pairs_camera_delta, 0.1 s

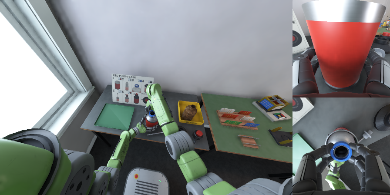R 50 123 773, 1 66 75, 77 47 -42, 35, tips 20 -25 146, 18 26 146, -18 26 146, -18 -26 146. L 50 212 870, 80 -36 48, 59 61 -53, 103, tips 18 60 148, 18 -59 147, -18 -59 147, -18 60 147. Base. Camera 852, 0 -66 -75

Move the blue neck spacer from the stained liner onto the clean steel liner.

R: position x=+1 y=+4 z=+4 grip=-15 thumb thumb_x=-2 thumb_y=+26 thumb_z=-11 index index_x=+2 index_y=-38 index_z=-18 middle middle_x=+2 middle_y=-39 middle_z=-19 ring ring_x=+2 ring_y=+38 ring_z=-19 | L: position x=+0 y=+0 z=+0 rotation rx=+0.0 ry=+0.0 rz=+0.0 grip=-15 thumb thumb_x=+0 thumb_y=-39 thumb_z=-2 index index_x=+0 index_y=+62 index_z=-13 middle middle_x=-1 middle_y=+60 middle_z=-12 ring ring_x=+0 ring_y=-61 ring_z=-11 | base forward=+0 left=+0 turn_left=+0.0
